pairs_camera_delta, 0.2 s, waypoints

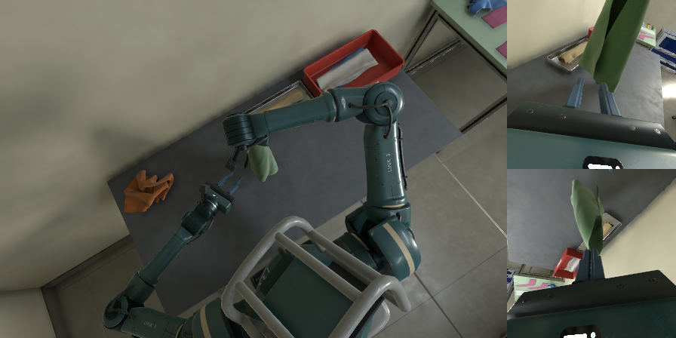R 4 -95 839, 17 -7 98, -97 -20 15, 2. L -65 30 1018, 55 -64 53, 83 51 -24, 28. Base. Camera 1133, -9 -30 -95

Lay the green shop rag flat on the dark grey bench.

R: position x=+0 y=+0 z=+1 rotation rx=+0.0 ry=-0.1 rz=-0.5 grip=-2 | L: position x=+10 y=-8 z=+7 rotation rx=+0.1 ry=+0.0 rz=+0.2 grip=-2 | base forward=+0 left=+0 turn_left=+0.0
